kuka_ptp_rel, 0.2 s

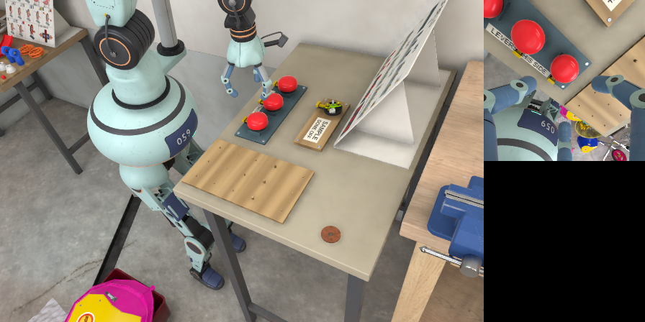R joints -15 0 137 -2 37 97, 282 79 143, -2 0 -100, 18 -98 -1, 72, tips 0 -44 146, 38 21 146, -38 22 146. Torso joints 287. Base. Camera 750 -600 744, -44 54 -72, 86 49 -16

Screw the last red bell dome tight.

END
